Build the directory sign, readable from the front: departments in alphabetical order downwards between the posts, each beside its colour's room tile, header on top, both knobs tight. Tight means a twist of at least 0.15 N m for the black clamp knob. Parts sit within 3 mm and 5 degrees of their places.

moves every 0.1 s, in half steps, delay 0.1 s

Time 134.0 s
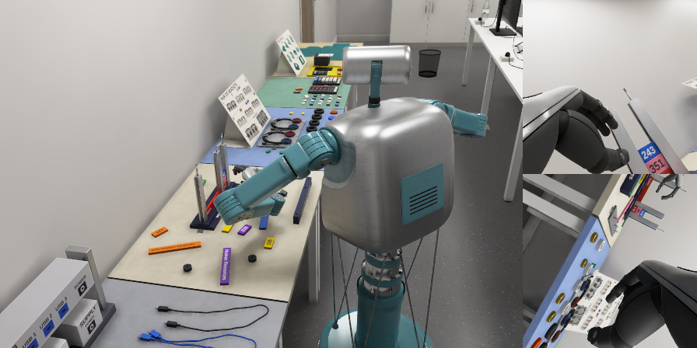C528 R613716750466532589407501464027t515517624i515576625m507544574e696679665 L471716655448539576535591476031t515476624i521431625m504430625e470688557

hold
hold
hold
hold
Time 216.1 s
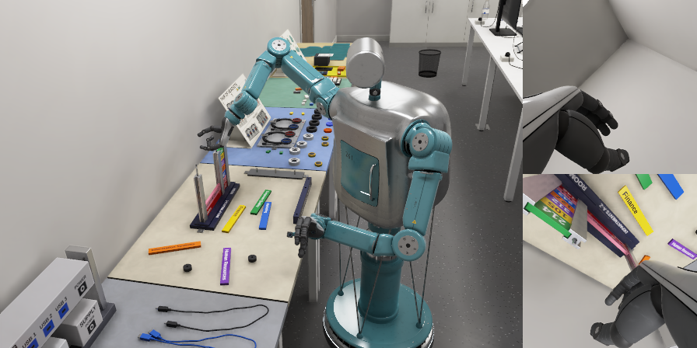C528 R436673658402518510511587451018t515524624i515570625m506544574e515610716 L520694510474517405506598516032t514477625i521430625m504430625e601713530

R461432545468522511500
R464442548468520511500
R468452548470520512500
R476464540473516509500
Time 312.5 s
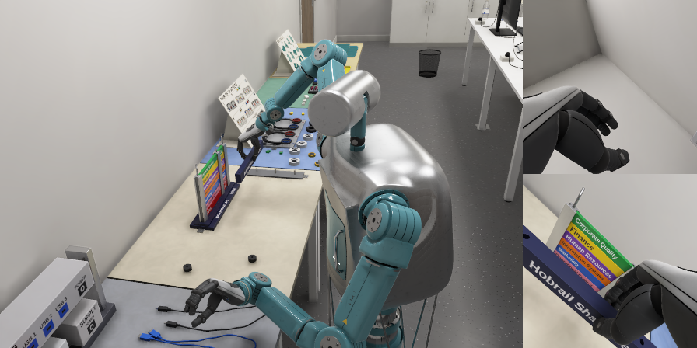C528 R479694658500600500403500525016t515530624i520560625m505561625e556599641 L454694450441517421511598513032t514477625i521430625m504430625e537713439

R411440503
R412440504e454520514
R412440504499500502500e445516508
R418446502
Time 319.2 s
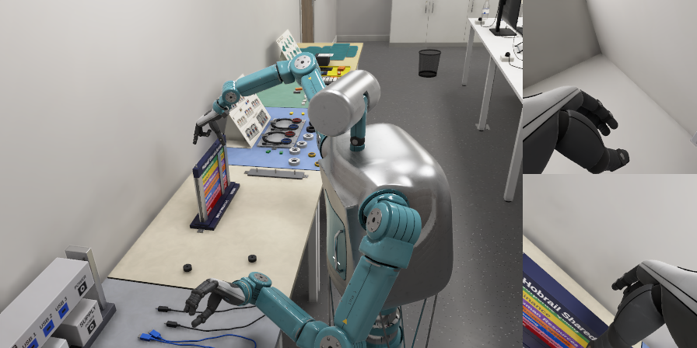C528 R443677658500600501403500524071t515488623i515604624m506543575e536610647 L454694450441517421511598513032t514477625i521430625m504430625e537713439

R526500489500480500500t500512501i500487501
R540502475500470500500t500513501e545516518
R550502462500464500500i500494499e552516516
R553502448500460500500i500493499e555516513
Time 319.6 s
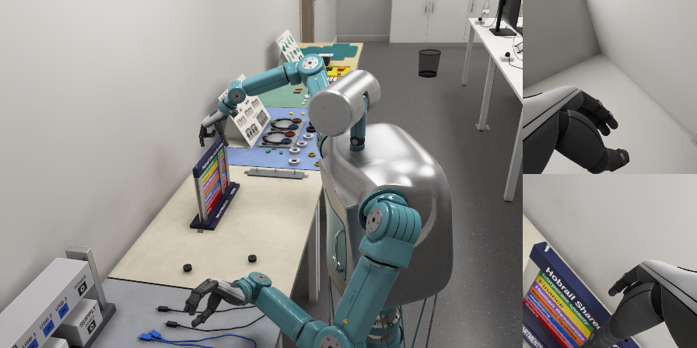C528 R450677655500600501400500508050t515502627i515590626m506544574e542612649 L454694450441517421511598513032t514477625i521430625m504430625e537713439

R555504438500460500500t500503498i500490499e550514509
R554506429499460497500t500507499i500489500e545508505
R554508422499460497500t500510500i500495500
R553512414499460497500t500511500i500495500
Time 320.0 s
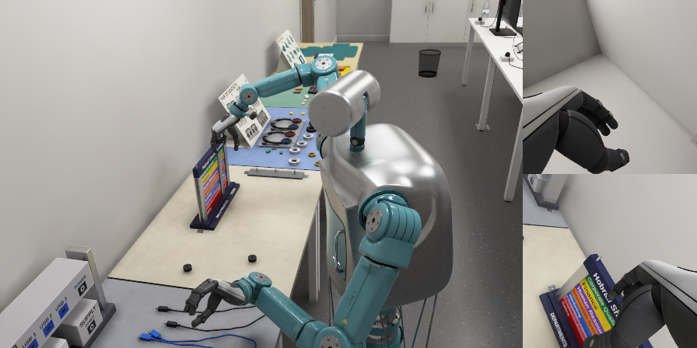C528 R461678641500600501402500478038t515508624i515579625m506544574e553615651 L454694450441517421511598513032t514477625i521430625m504430625e537713439

R551516408498460499500t500505500i500494499m500500499
R549520403498460499500t500499500i500498500m501500500
R548524401500462500500t500502500m500500501
R544528399501462498500t500507499i500493499m500500499e494506504
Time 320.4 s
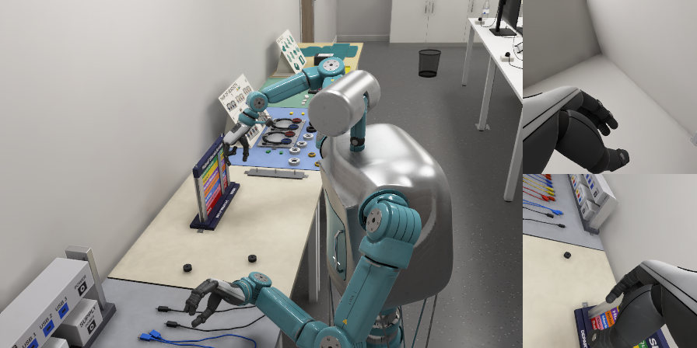C528 R472682621499600501413500451030t515514625i515575625m507544574e560617652 L454694450441517421511598513032t514477625i521430625m504430625e537713439

R542532400499460497500t500502500i500501500m499500500e478510506
R537540401498460499500t500501500i500502500
R533546401498460499500m500500501
R529554406498460499500
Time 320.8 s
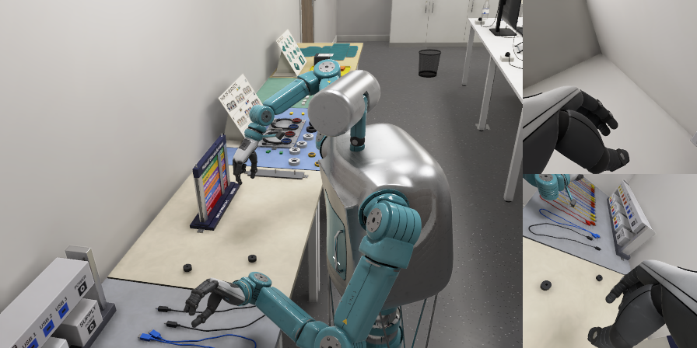C528 R481690600500600501431501428027t515518624i515575625m506544574e556619653 L454694450441517421511598513032t514477625i521430625m504430625e537713439

R523560410498460499500
R517568414498460499500
R511576423500462500500
R505584433500462500500
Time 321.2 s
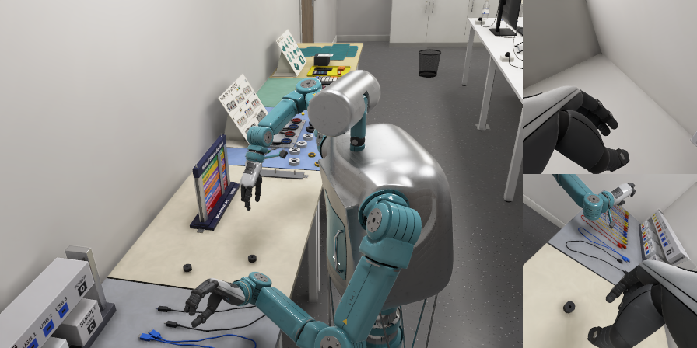C528 R486703581500600501455501411027t515518624i515576625m506544574e540635657 L454694450441518421511598513032t514477625i521430625m504430625e537713439

R497590443498462499500e454684469
R491598451498462499500
R486600460500462500500
R486590475500468500500
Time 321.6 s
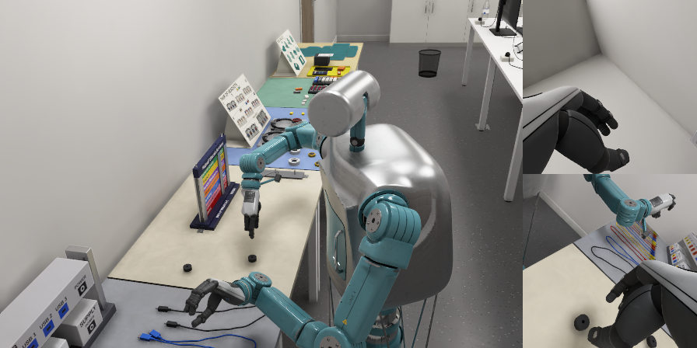C528 R485723570501600500482500402027t515518624i515576625m506544574e530673652 L454694450441518422511598513032t514477625i521430625m504430625e537713439

R485570488499478502500
R491540494499488502500
hold
hold
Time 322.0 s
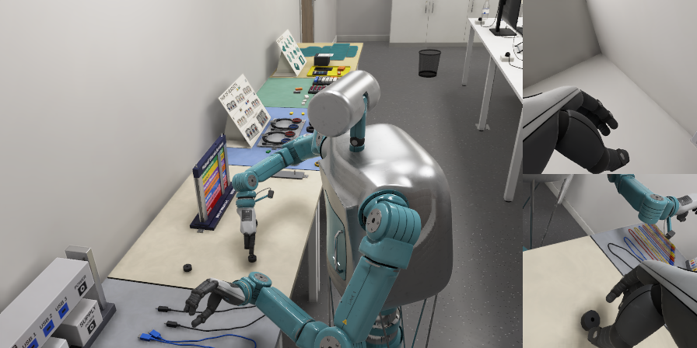C528 R483736567500600500496500400027t515518624i515576625m506544574e526685645 L454694450441517421511598513032t514477625i521430625m504430625e537713439

hold
hold
R500510500
R499522502
R498532499
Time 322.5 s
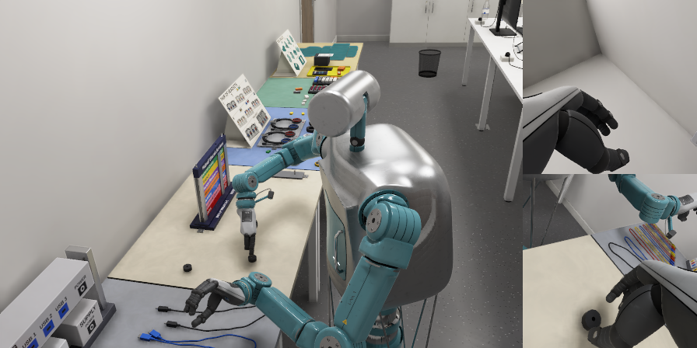C528 R483737567500600500496500400027t515518624i515576625m506544574e527685645 L454694450441517421511598513032t514477625i521430625m504430625e537713439

R498536499
R500534500
R500528500502502501500
R500516500
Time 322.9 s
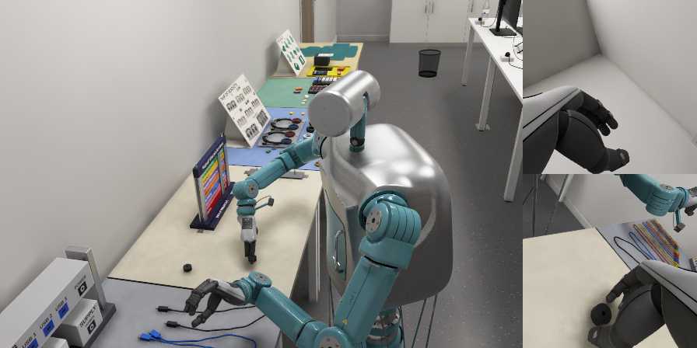C528 R482744567500600500496500400027t515518624i515576625m506544574e527688644 L454694450441517421511598513032t514477625i521430625m504430625e537713439

R500504500500500500500
hold
hold
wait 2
Rt500506500i500496500
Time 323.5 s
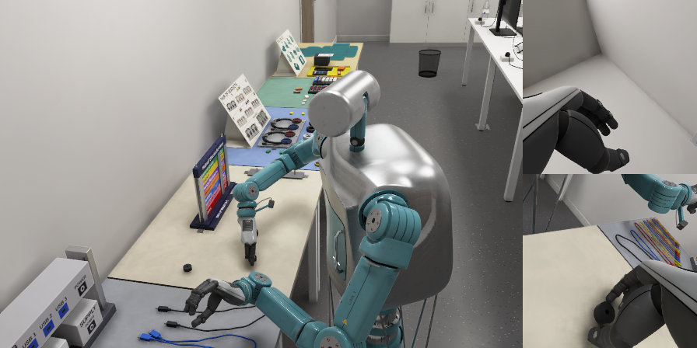C528 R482745567500600500495500400027t515518624i515576625m506544574e528689643 L454694450441517421511598513032t514477625i521430625m504430625e537713439

hold
Ri500496500
Rt500504500i500496500
Rt500504500
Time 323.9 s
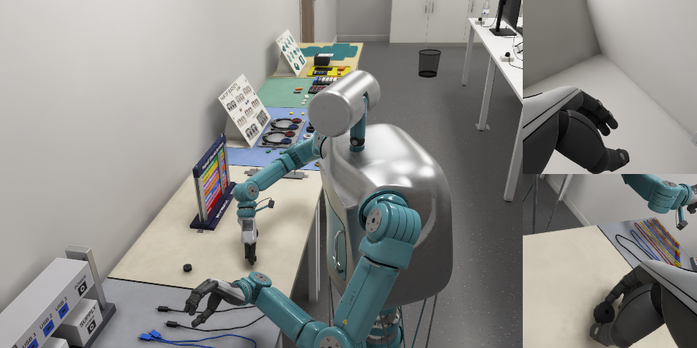C528 R482745567500600500495500400019t515523624i516572625m506544574e528689643 L454694450441517421511598513032t514477625i521430625m504430625e537713439

Rt500504500i500496500
Rt500504500i500496500
Rt500504500
Rt499500500i500501500
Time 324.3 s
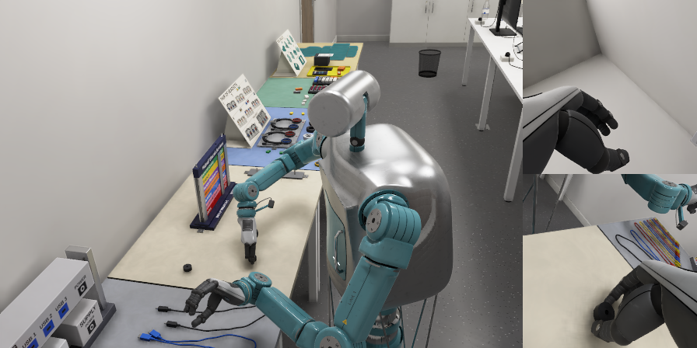C528 R482745567500600500495500400013t515527625i516568625m506544574e528689643 L454694450441517421511598513032t514477625i521430625m504430625e537713439

Rt500507498i500494498m500500499
Rt501514496i501486496m500500497
Rt502519494i502481494
R498492499m500500497
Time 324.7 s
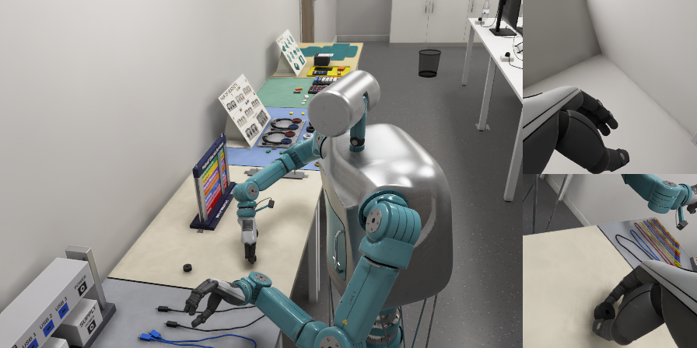C528 R482745567500600500495500400011t515529624i515567625m506544573e528689643 L454694450441517421511598513032t514477625i521430625m504430625e537713439

R498478499m500500497
R500464500m500500497
R502452501m500500497
R499432502
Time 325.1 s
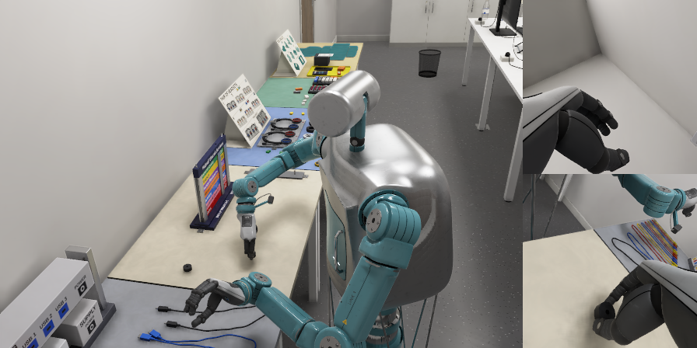C528 R482740567500600500495500400010t515530624i515566625m506544569e527687644 L454694450441517421511598513032t514477625i521430625m504430625e537713439

R495408507502502501500m500500497
R492394514503504499500
R486390525504506500500m500500497
R478396534506508500500
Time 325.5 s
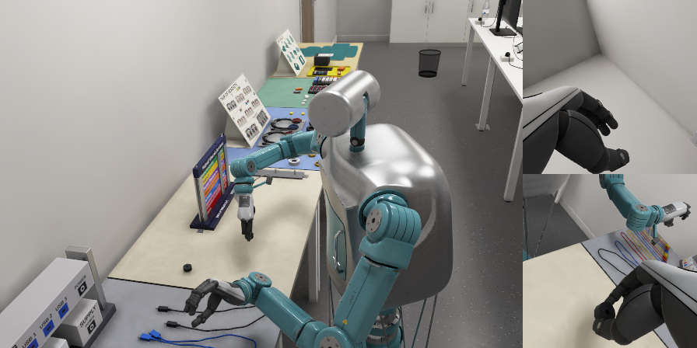C528 R481720569500600502493502400010t515530624i515566625m506544566e524680647 L454694450441517421511598513032t514477625i521430625m504430625e537713439

R470402544506510500500
R463410556509514499500m500501498
R457418565509518499500
R452428572509522499500
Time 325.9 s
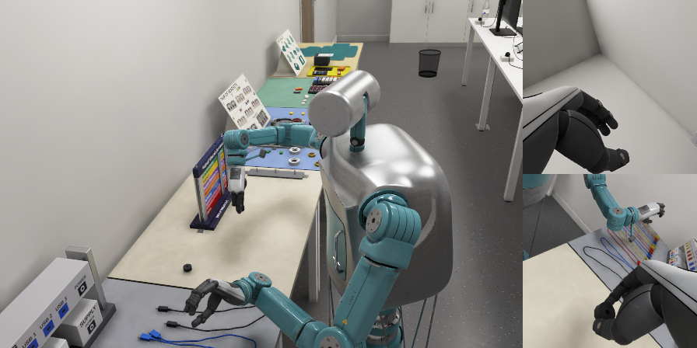C528 R474699580500600508484507401010t515530624i515566625m506544563e522670650 L454694450441517421511598513032t514477625i521430625m504430625e537713439

R447436574508524501500
R443444579507526503500
R440450582506528502500
R435454582501530503500
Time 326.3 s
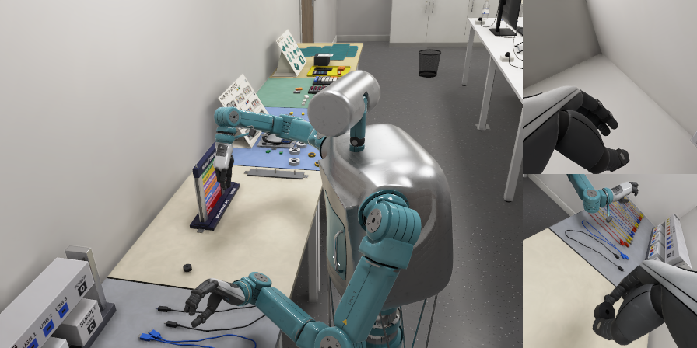C528 R463686596501599512467512406011t515530624i515566625m506545563e521664651 L454694450441517421511598513032t514477625i521430625m504430625e537713439

R432458581499532502500
R428462579497534503500
R424466578491534505500
R424472573489532506500
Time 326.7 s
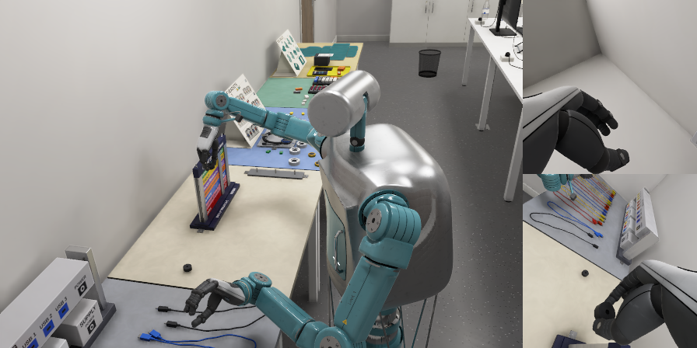C528 R448677613502600509445509417011t515530624i515566625m506545563e517662649 L454694450441517421511598513032t514477625i521430625m504430625e537713439

R429480565487530506500
R447494546490522505500
R472512521495512502500
R491518505
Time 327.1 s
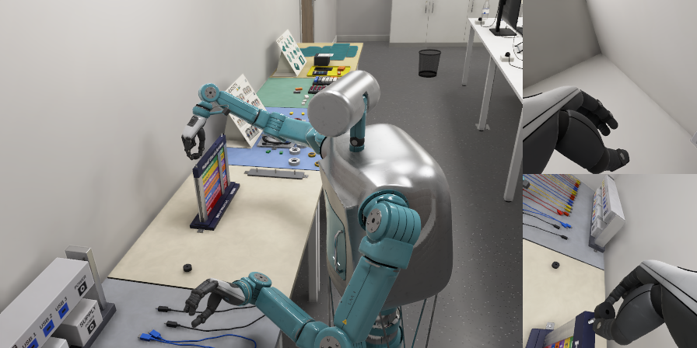C528 R435674625501600500431500428011t515530624i515566625m506545563e511661646 L454694450441517421511598513032t514477625i521430625m504430625e537713439

hold
R501502498
hold
hold
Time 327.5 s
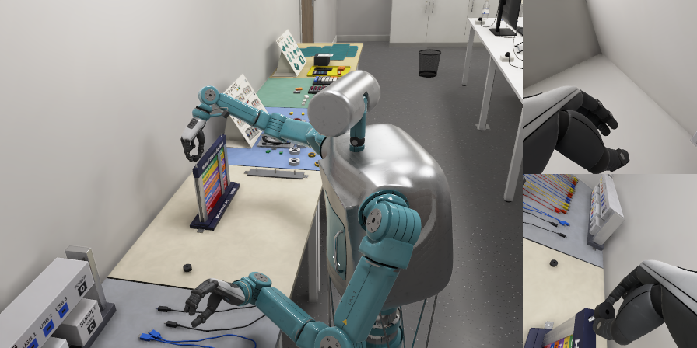C528 R435676625500600500430500429011t515530624i515566625m506545563e511662646 L454694450441517421511598513032t514477625i521430625m504430625e537713439

R500506500
R501512498501500503500
R501514498
R503512499
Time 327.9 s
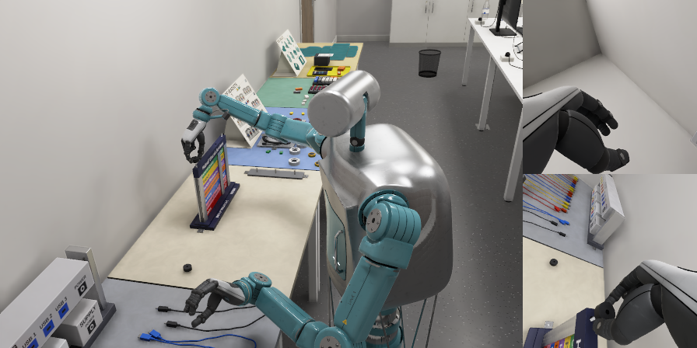C528 R435678625499600501430500429011t515530624i515566625m506545563e512662646 L454694450441517421511598513032t514477625i521430625m504430625e537713439

R501510498
R500508500
R500506500
R500506500
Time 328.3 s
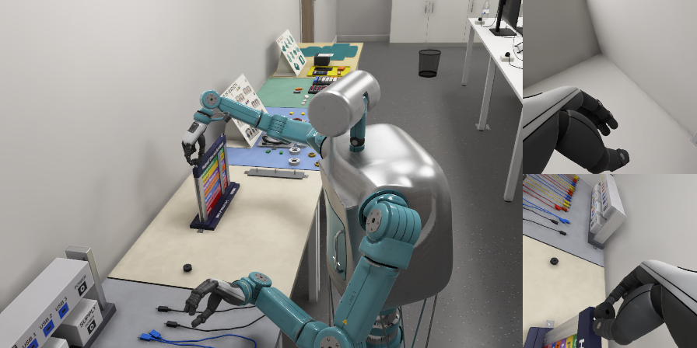C528 R435680624499600501430500429011t515530624i515566625m506545563e513663647 L454694450441517421511598513032t514477625i521430625m504430625e537713439

R500506500
R500506500
hold
hold
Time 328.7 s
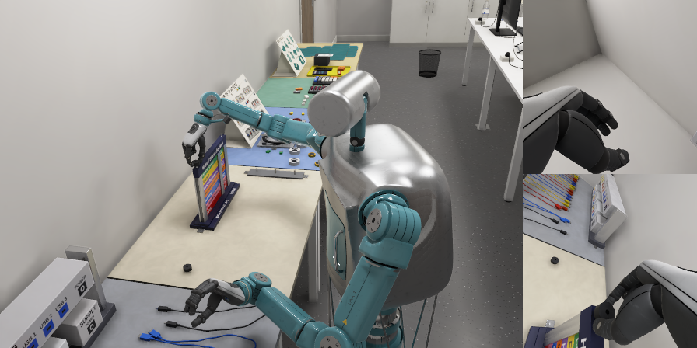C528 R435681624499600501430500429011t515530624i515566625m506545563e514663647 L454694450441517421511598513032t514477625i521430625m504430625e537713439

hold
R500502500
R500506500
R500506500500504500500
R500506500500508500500
R501506498500516500500
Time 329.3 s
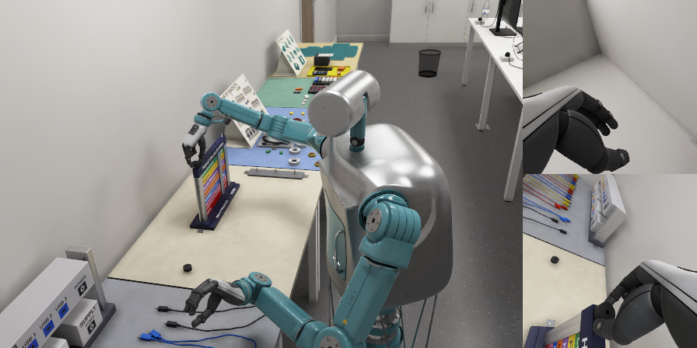C528 R435682625499600501429500429011t515530624i515566624m506545563e514664647 L454694450441517421511598513032t514477625i521430625m504430625e537713439

R500506500500524500500
R498506499500532500500
R498506499500536500500e523490513
R498506499500538500500
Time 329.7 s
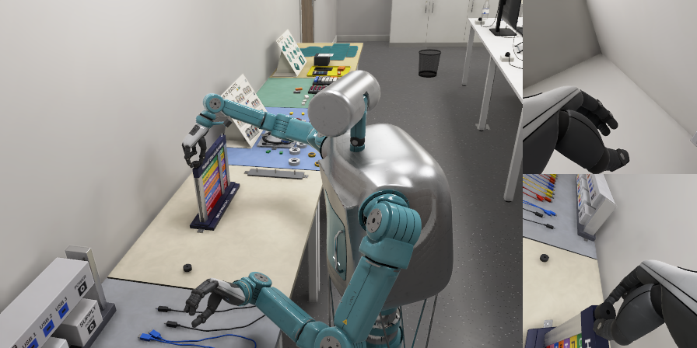C528 R435682624499600501419500442011t514530624i515566624m506545563e517663649 L454694450441517421511598513032t514477625i521430625m504430625e537713439

R498506499498536499500
R498506499498524499500
hold
hold
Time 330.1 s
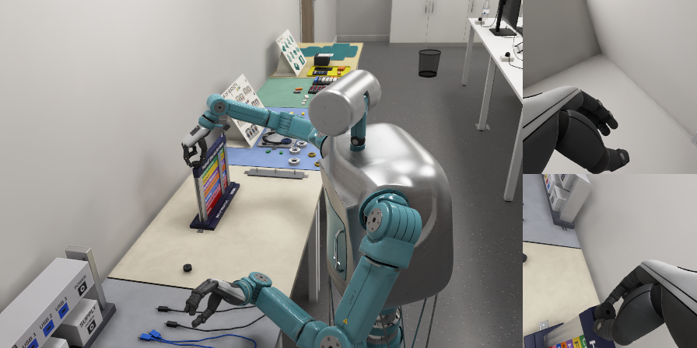C528 R435682624499600500407499462011t514530624i515566624m506545563e521661651 L454694450441517421511598513032t514477625i521430625m504430625e537713439

hold
R500500500
hold
R498502499
hold
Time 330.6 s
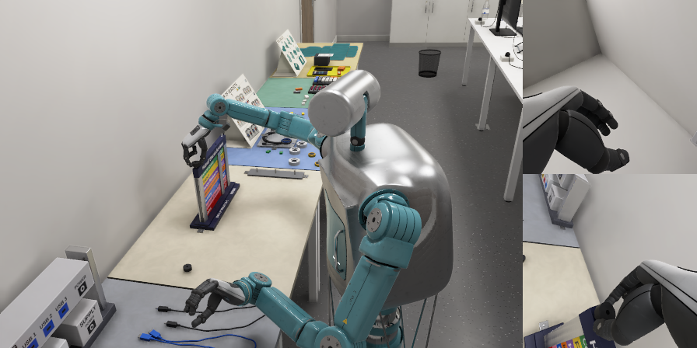C528 R435682624499600500407500463011t514530624i515566624m506545563e521661651 L454694450441517421511598513032t514477625i521430625m504430625e537713439

R500500500
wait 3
Rt502513496i502488497
Rt501504499i501496499
Rt500499500i500501500
Rt500499500i500501500
Rt500498500i500502500
Ri500501500
R502500501
R507498498
R511498504t501499500i500499500m500500501
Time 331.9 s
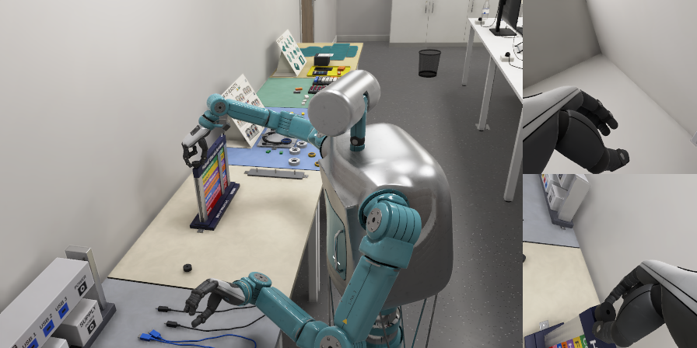C528 R435682624499600500407500463015t514527624i515569625m506545563e521661651 L454694450441517421511598513032t514477625i521430625m504430625e537713439

R505498532500496500500t500499500
R494500549501492498500t500499500
R473500526501490498500i500494499
R461500478500490500500t500498500m500499501
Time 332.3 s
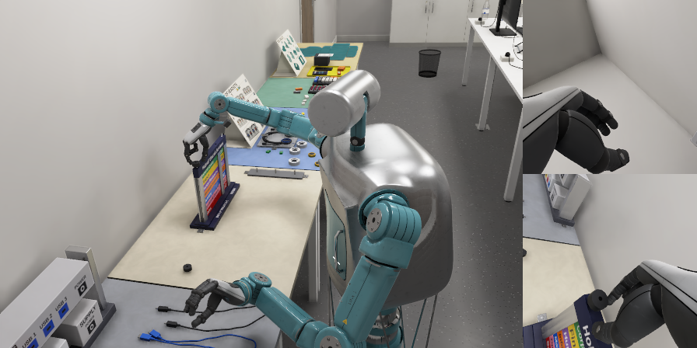C528 R435681631500600501408500460016t514526624i515569625m506545563e522660652 L454694450441517421511598513032t514477625i521430625m504430625e537713439

R484500436500490500500i500499500m500499505
R520500426502492501500i501502501m500499507
R547500463500490500500t506503500
R544502515500490500500t507508500i500501500m500499503
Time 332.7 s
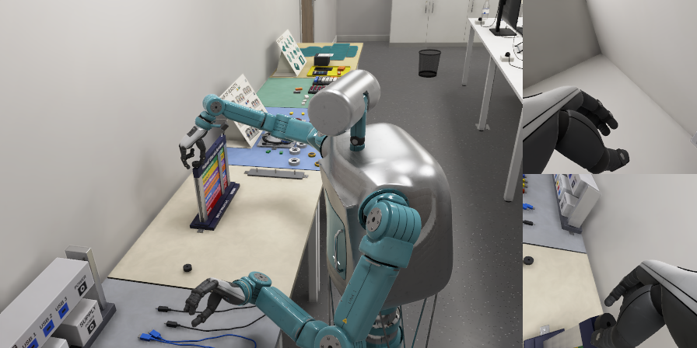C528 R435681620499600501412500453021t512520624i515569625m506543569e516663649 L454694450441517421511598513032t514477625i521430625m504430625e537713439

R510500562498490499500t502502500m500500502
R473500573498492499500m500500502
R452502535500492500500m500501503
R459500478500490500500i500494499
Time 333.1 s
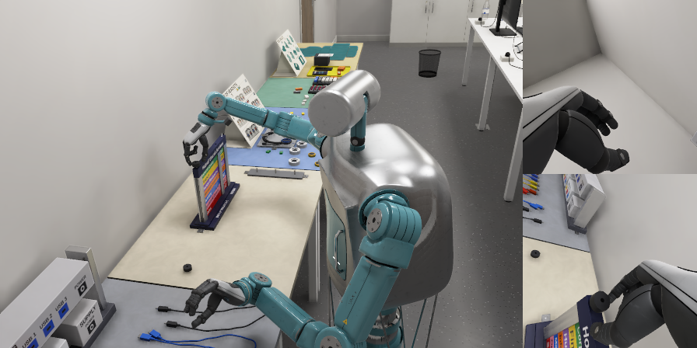C528 R434682630500600500415500447019t516524624i515572625m506543572e519662651 L454694450441517421511598513032t514477625i521430625m504430625e538713439

R493498435502490501500i500499500
R532500431502492501500
R550500470498492499500
R539502520498490499500t506509500
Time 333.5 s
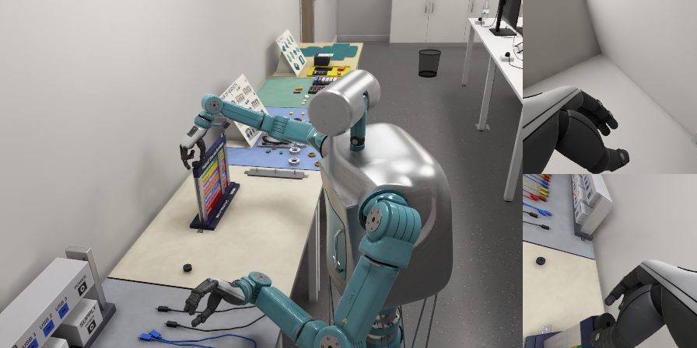C528 R435681620499600501419500441023t513519624i515570625m506544574e515664648 L454694450441517421511598513032t514477625i521430625m504430625e537713439

R499500562500490500500t502503500
R465500568500490500500t500501500
R449502527501492498500t499499500
R462502472501492498500i500494500
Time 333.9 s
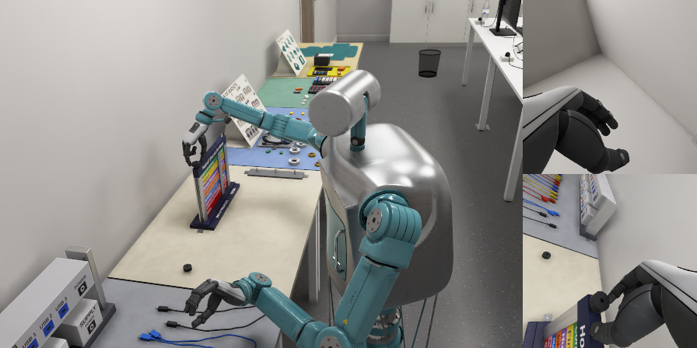C528 R433681630500600500423500436019t516524624i515572625m506544574e516663648 L454694450441517421511598513032t514477625i521430625m504430625e538713439

R504498435502492501500i500498500
R543498435502490501500i500499500
R554500478498490499500t505505500i500501500
R537500527498492499500t505508499i500501500
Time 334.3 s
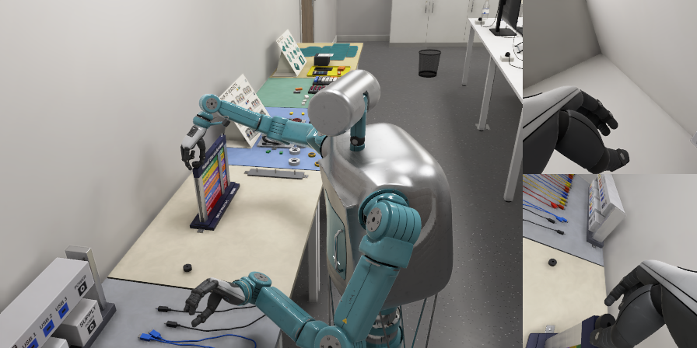C528 R436682620500600501428501430022t513520625i515570625m506544574e513665646 L454694450441517421511598513032t514477625i521430625m504430625e537713439

R492500564t501502500
R456500562
R447502520i499494499
R465502469i500494499
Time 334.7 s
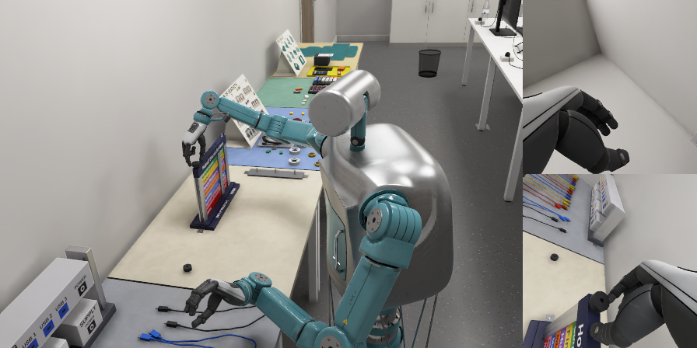C528 R433682630500600500430500429020t515523625i515573626m506544574e513664646 L454694450441518421511598513032t514477625i521430625m504430625e538713439

R508500436i500498500
R544500438e541504527
R556500479
R537500527t506509499
